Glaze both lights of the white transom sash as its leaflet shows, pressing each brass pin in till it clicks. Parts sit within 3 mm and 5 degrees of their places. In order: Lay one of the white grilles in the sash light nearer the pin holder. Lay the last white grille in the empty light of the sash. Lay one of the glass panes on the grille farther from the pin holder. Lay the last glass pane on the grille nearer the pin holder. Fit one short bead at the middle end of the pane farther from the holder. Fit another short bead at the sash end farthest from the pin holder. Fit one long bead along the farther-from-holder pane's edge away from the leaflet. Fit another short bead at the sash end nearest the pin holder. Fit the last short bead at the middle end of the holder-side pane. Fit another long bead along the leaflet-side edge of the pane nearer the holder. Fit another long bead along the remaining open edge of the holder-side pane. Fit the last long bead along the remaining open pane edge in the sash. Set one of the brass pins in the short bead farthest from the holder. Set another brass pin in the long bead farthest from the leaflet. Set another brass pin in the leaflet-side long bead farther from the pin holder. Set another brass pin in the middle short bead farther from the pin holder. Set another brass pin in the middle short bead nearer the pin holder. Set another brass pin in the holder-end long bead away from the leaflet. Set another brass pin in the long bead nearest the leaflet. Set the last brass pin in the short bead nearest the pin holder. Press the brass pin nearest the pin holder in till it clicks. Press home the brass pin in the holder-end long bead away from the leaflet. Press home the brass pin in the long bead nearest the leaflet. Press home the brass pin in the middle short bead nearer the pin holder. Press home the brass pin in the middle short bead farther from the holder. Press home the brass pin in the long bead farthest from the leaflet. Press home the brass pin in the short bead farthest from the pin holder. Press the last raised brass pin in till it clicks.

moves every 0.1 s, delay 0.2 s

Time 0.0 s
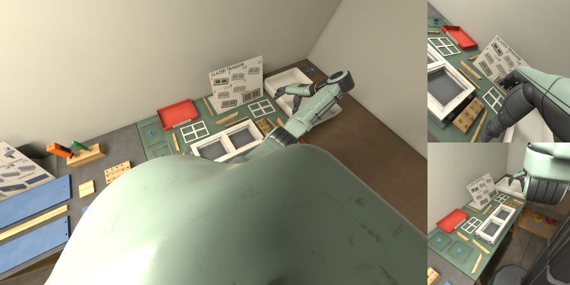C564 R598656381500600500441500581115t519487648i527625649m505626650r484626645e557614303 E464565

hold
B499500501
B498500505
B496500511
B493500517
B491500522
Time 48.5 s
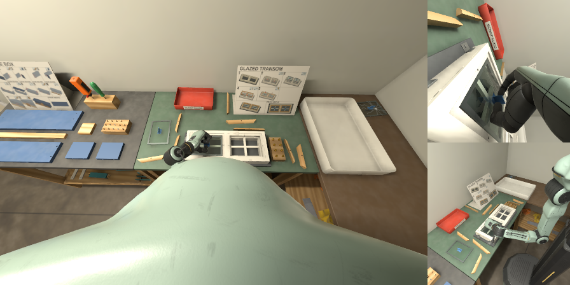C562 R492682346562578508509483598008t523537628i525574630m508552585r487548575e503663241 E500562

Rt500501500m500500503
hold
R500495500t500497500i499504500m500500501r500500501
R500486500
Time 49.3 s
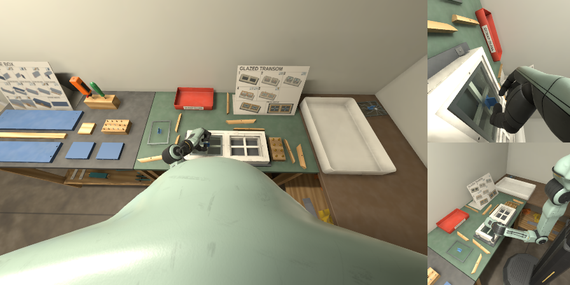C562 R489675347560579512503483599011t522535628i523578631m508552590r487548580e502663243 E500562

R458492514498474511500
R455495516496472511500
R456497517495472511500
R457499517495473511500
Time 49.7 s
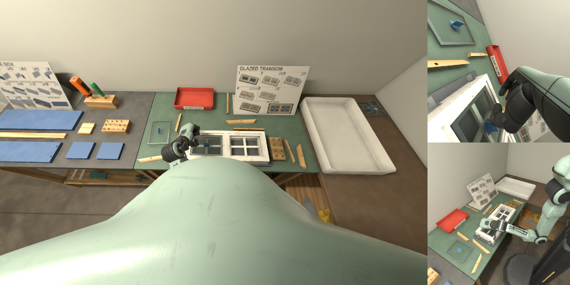C562 R471672353541587527469485594011t522535628i523578631m508553590r487548580e500663245 E500562

R457500517494473511500
R457501517493473510500
R457502518492473509500
R456504520491472508500
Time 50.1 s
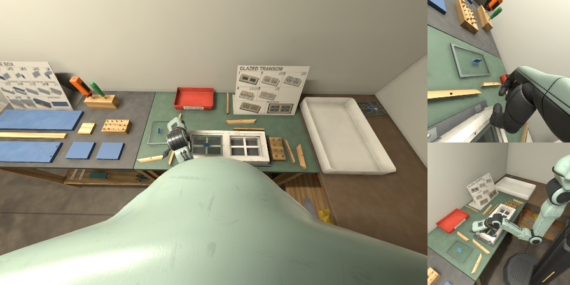C562 R451672361516594530436486575012t522535628i523578631m508553590r487548580e495663255 E500562

R456505520490472507500
R458506519490474506500
R460506518490476505500
R464507516491478504500
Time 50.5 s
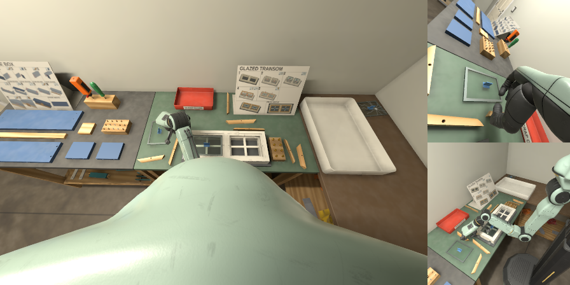C562 R431675369497598519412488545012t522535628i523578631m508553590r487548580e488659276 E500562

R468509514492480503500
R472511512492483502500
R478513510494487502500
R485513506496491501500
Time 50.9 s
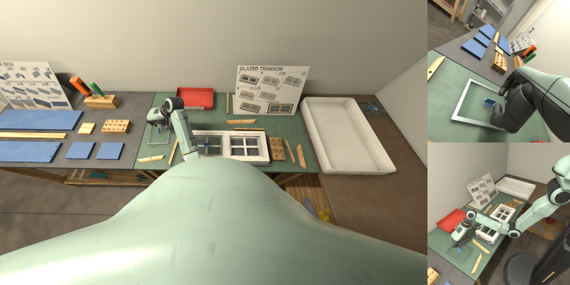C562 R415679375489599503402489516012t522535628i523578631m508553590r487548580e481650295 E500562

R493508502
hold
hold
hold
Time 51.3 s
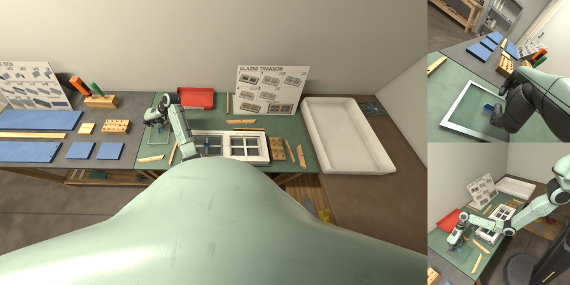C562 R412682376489599500401489511012t522535628i523578631m508553590r487548580e479647300 E500562

R500509501
R500517501500500501500
R501521501
R501520500t500501500i500498499
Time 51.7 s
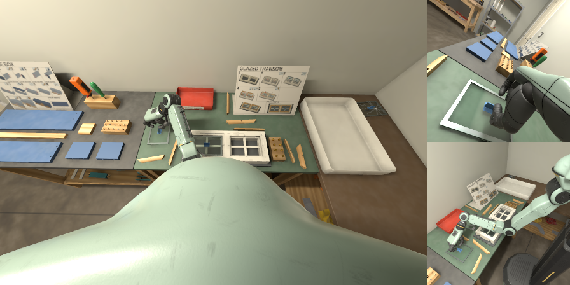C562 R412687376488599500401488511012t522535628i523578631m508553590r487548580e479647299 E500562

R500516499t500505500i500495500
R500512500
R500506500i500495500
Ri501495500
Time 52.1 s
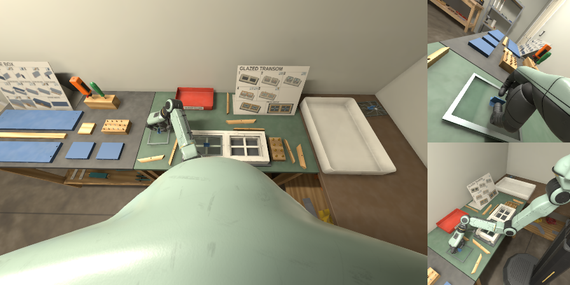C562 R412693376488599500401488511006t522538628i524574631m508552590r487548580e480647298 E500562

Rt500501500i501495500
Rt500501500i501495500
Rt500503500i500495500
Rt500504500i500495500
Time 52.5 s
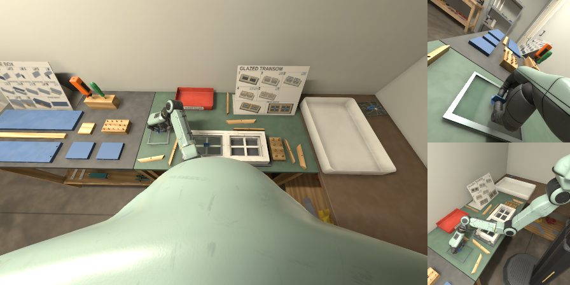C562 R412693376488599500401488511001t522540629i525569631m508552590r487548580e480648298 E500562

Rt500504500i500495500
Rt500504500
Rt500504500
Rt500500499
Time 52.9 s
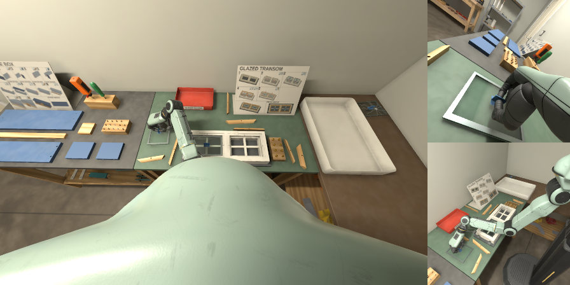C562 R412693376488599500401488511000t522545629i525563631m508552590r487548580e480648298 E500562

Rt501502498i501496497m500500499r500500499
Rt501505496i502492495m500500496r500500496
R500499500t501508496i502491494
R500493500i501492496m500500496r500500496
R502484500t501508497m500500496r500500497
R506474499500502500500m500500496r500500497
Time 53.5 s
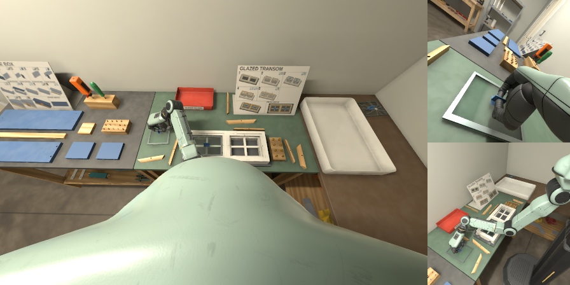C562 R412692376488599500401488511000t522545628i525562631m508553585r487549575e480648298 E500562

R513468497500504500500t502509496i502492495m500500496r500501497
R526467494500508500500m500500496r500501497
R537468491500512500500
R547471488499516500500i501491494m500500497r500501497
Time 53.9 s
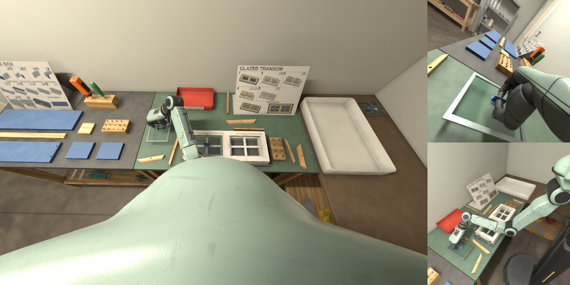C562 R418681375488599501402488518000t523546628i527562631m508553580r487549572e483650295 E500562

R555475487499519500500
R559481486499520499500m500501498r500501498
R561485486499521499500m500501498r500501498
R562488486499521499500
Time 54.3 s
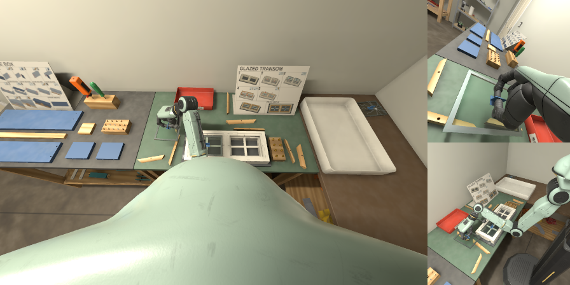C562 R441670369488599504411487543000t522546629i532560631m508553577r487550569e492656283 E500562

R562490486499521499500
R562492485499521499500
R562494485499522499500t503509495i495493494r500501500
R563496486499522499500
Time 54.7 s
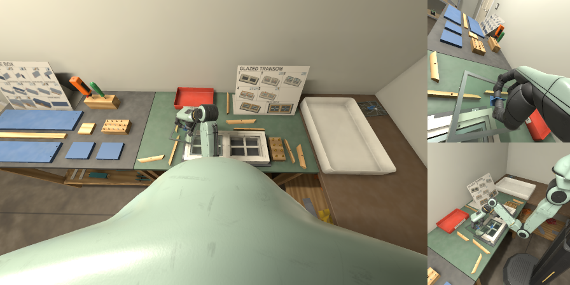C562 R468665363490599508429487570000t522546629i532560630m508554576r487551567e499661270 E500562

R563497486500522499500
R563499486500522499500
R563500485499521499500t504510495i495492494
R562502485499521499500
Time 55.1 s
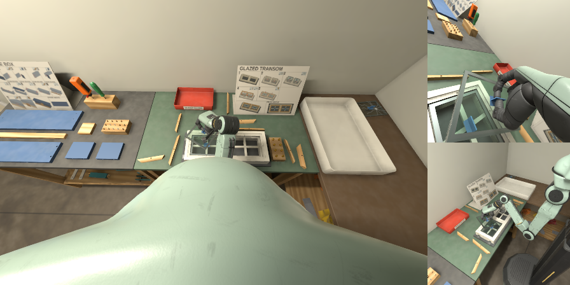C562 R495664357492599511456487589000t522546629i532560630m508554576r487552567e502663259 E500562

R563503486499522499500
R563506486499522499500
R562508486499522498500
R558512487499520498500
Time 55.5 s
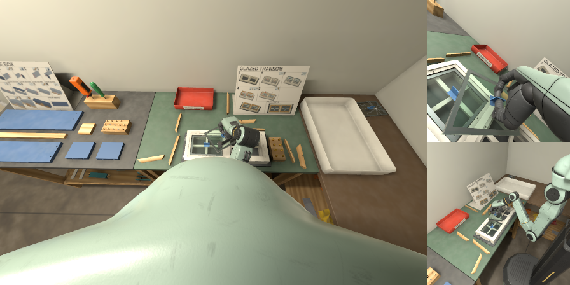C562 R526666349496599512491488599000t522546629i531560631m508554576r487552567e502663253 E500562

R551515489499518499500
R538516492500514499500
R523516495500508499500
R510512497499504498500
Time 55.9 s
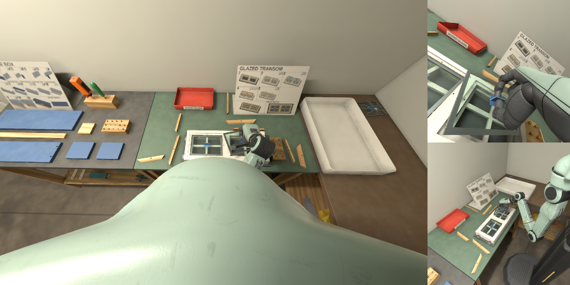C562 R544672345498599512513488598000t522546629i531560631m508554576r487552567e501663250 E500562

R503505499
hold
hold
R500497500500502498500
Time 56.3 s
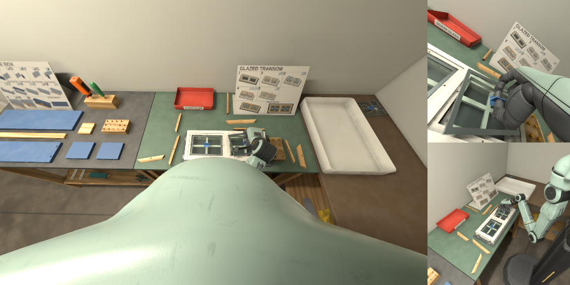C562 R547675344500599511516489598000t522546629i531560631m508554576r487552567e500663249 E500562

R500495500499504496500
R499495499497506494500
R499496499497509493500
R500497499497511494500
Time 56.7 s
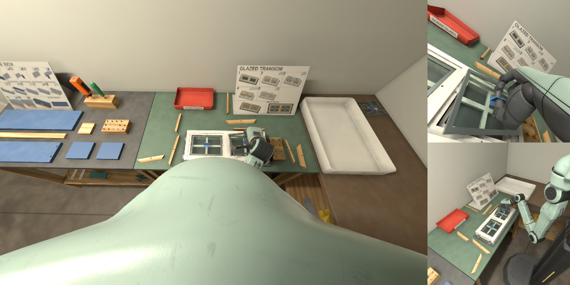C562 R547674344508599508522490597000t522546629i531560631m508554576r487552567e499663248 E500562

R500498499497511494500
R500499500498509495500
R500499500499506497500
hold
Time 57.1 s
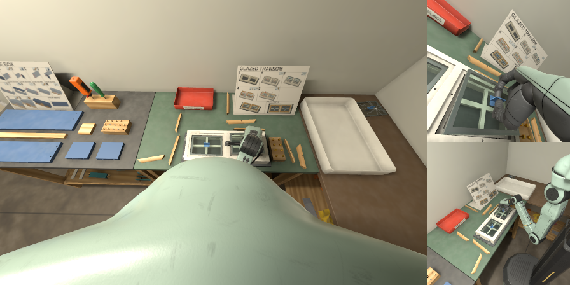C562 R548674344516599503535491593000t522546629i531560631m508554576r487552567e498663246 E500562

hold
R500504500499500499500
R499509499498500498500
R499511499
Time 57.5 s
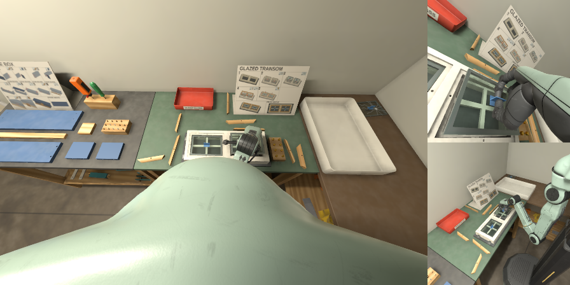C562 R548674344518598502537492592000t522546629i531560631m508554576r487552567e498663246 E500562

R499510500
R500510500
R500509499
R500507499
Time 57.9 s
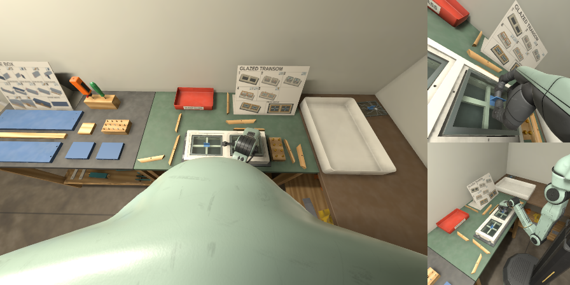C562 R548680344519598500537492593000t522546629i531560631m508554576r487552567e497663244 E500562

R499505500
hold
R500500500
hold
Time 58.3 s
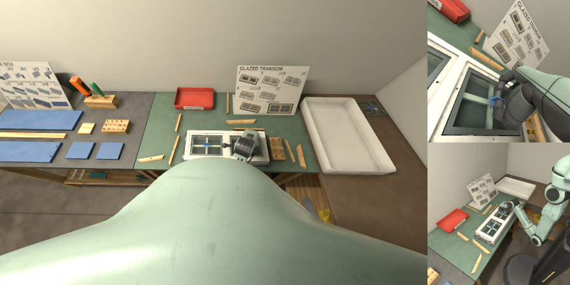C562 R548682343519598501537492593000t522546629i531560631m508554576r487552567e497663242 E500562

hold
R500500500t504508496
Rt501503499i497496498
Rt500499500i500501500
hold
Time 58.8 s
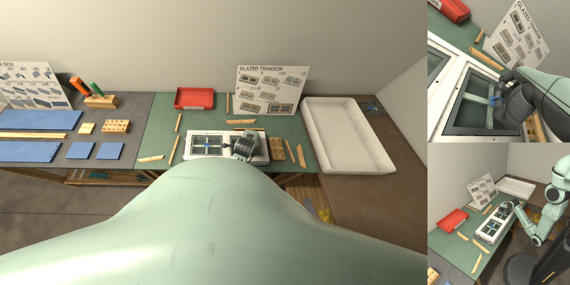C562 R548683344519598501537492593000t522546629i531560631m508554576r487552567e497663242 E500562

R500499500499501500500t500499500i501501500
Ri501501500
R500500500500500500500t500497499i500505500m500499504r500498503
Rt501493500i498509500m500499507r500497507
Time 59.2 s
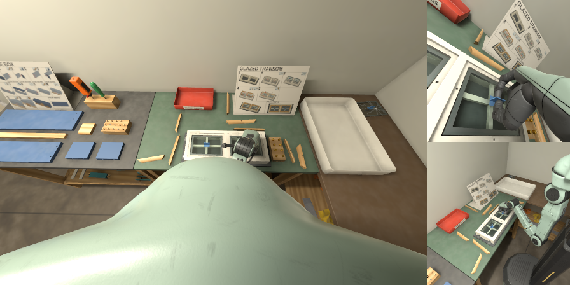C562 R548682344519598500538493592000t522544629i531562631m508554576r487552567e497663243 E500562

Rt501490500i496511500m500501508r500497508
Rt500494500i495508500m500500507r500498507
Rt500499500m500500506r500499505
Rt500502500i497501500m500499505r500500504
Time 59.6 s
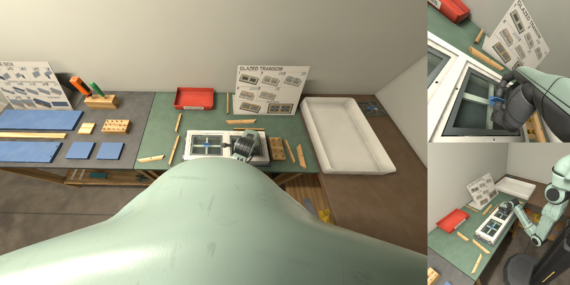C562 R548682344519598500537493592007t523536629i528572631m508553583r487549575e497663243 E500562

Rt500503500
Ri498500499
R500498500t500499500i499502500
R500491500t500495500i499505500
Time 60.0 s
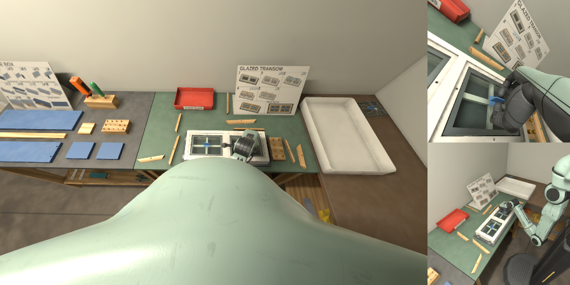C562 R548683344519598500537493592006t522538629i524574631m508552589r487548579e497663243 E500562

R498484500500499500500t500494500i499506500
R491485504500496500500
R481491509500491501500
R466495515500483502500
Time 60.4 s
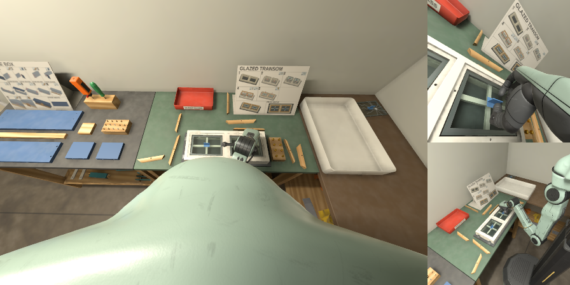C562 R547678344519598501536492593014t522533629i523580631m508552589r487548579e498663245 E500562

R454497521500477503500
R446499524499473503500
R444501525499471503500
R443501526500471504500
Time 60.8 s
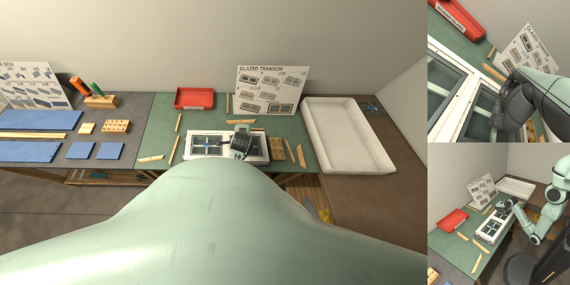C562 R528676353516599505504494600015t522532629i523581631m508552589r487548579e499663249 E500562

R443502527499471504500
R443502527499471504500
R443502527499472504500
R443503527498471504500
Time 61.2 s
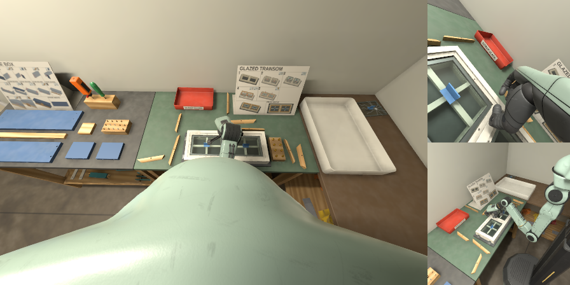C562 R506677363510599509467495594015t522532629i523581631m508552589r487548579e501662260 E500562

R443504527498471503500
R443504527498471503500
R443504527498472503500
R445505526498473503500
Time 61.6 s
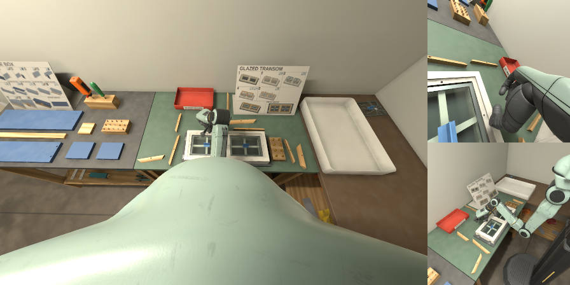C562 R480678375503600508430496571015t522532629i523581631m508552589r487548579e500659278 E500562

R447506525498474502500
R452506523498476502500
R458506520498479502500
R463507517498482501500
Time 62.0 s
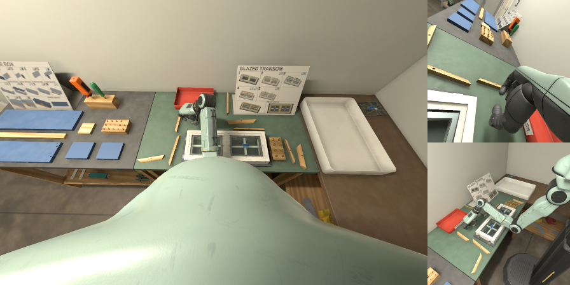C562 R457681386498600504408497538015t522532629i523581631m508552589r487548579e494649298 E500562

R470509514499486501500
R479510510500490501500
R490506505500495501500
hold
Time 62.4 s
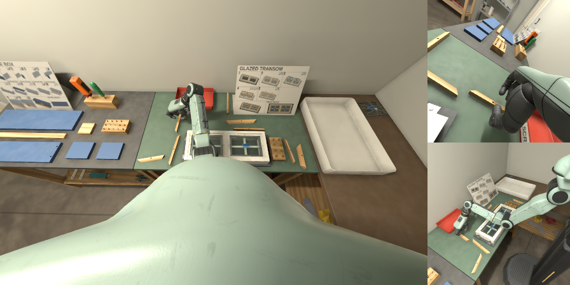C562 R441685393497600500401497512015t522532629i523581631m508552589r487548579e488640311 E500562

R501500499501500500500
hold
hold
hold
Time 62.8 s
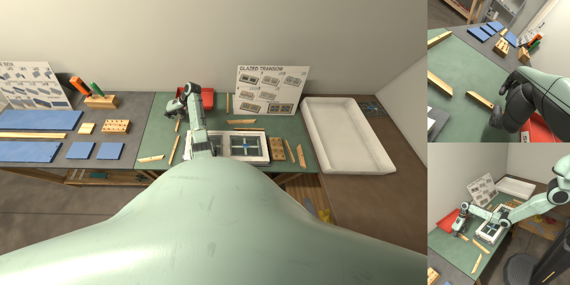C562 R440685394497600501401497511015t522532629i523581631m508552589r487548579e488640311 E500562

R500502500
R500508501
R500516501500501500500
R500520501
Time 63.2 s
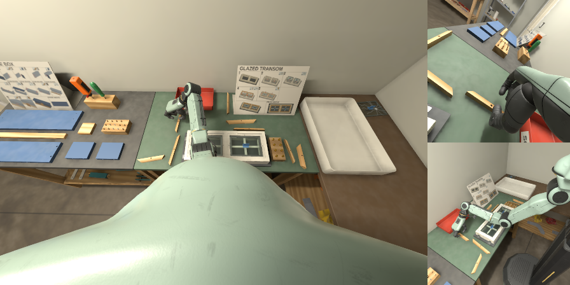C562 R441686394497600501401497511015t522532629i523581631m508552589r487548579e488640311 E500562

R500521500t500502500i500498500
R500516500t500505500i501495500
R500511500i501495500
R500506500i501495500
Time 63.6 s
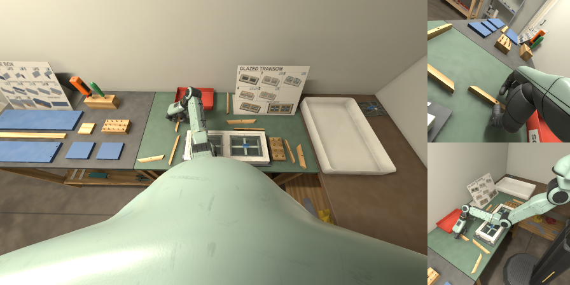C562 R441695394497600500401497512014t522533629i523580631m508552589r487548579e488640311 E500562

Ri500495500
Rt500501500i500495500
Rt500502500i501495500
Rt500503500i501495500
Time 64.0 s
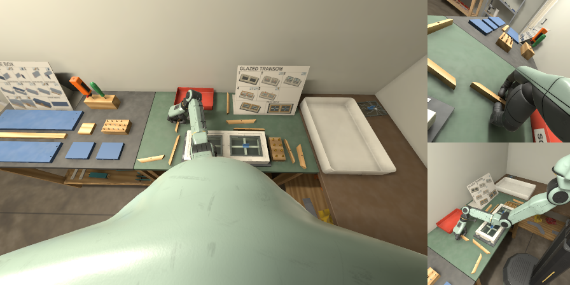C562 R440697394497600501401497512006t522537629i524573631m508552589r487548579e488640311 E500562

Rt500500499i500498499
R500500499t500502498i500497497m500500497r500500497
Rt500503498i500496497m500500496r500500496
Rt500505498i501495498
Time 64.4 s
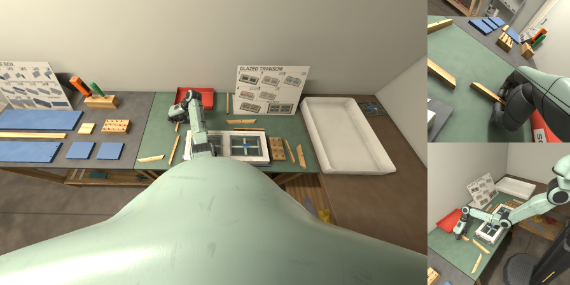C562 R440697394497600501401497512005t522538629i524571631m508552589r487548579e488640311 E500562

Rm500500496r500500497
Rm500500496r500500497
Rm500500496r500500497
Rm500500496r500501497
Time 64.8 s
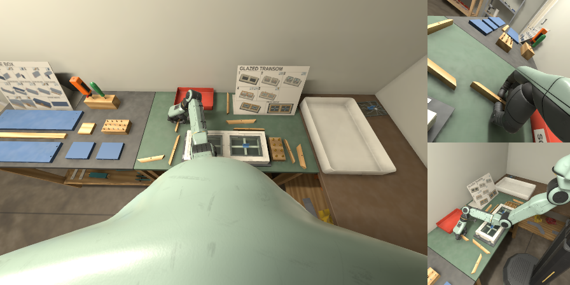C562 R440697394497600501401497512004t522538628i524570631m508553584r487549575e488640311 E500562

R500496500m500500496r500501497
R500492500
R501488501m500501497r500501497
R504485501
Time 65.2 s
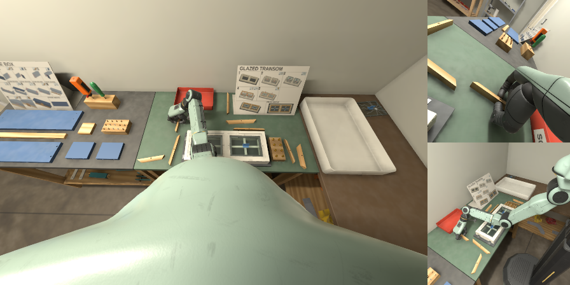C562 R440696394497600501401497512004t522538628i524571631m508553579r487549571e488641311 E500562

R514479502
R526476503499499501500i501495497m500501499r500502499
R540476505499498501500
R550479506499498500500
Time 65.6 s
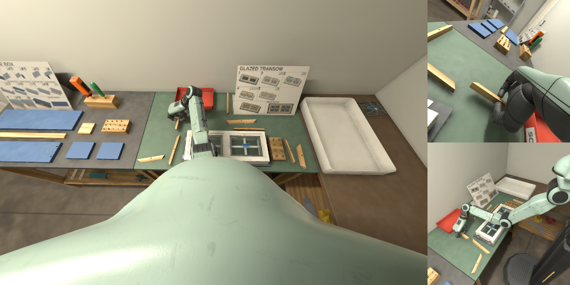C562 R445688395497600501401496512005t522538628i524571631m508554576r487550568e491640312 E500562

R556484506499498500500
R558487507499497500500
R559490507499497500500
R560492507499498500500
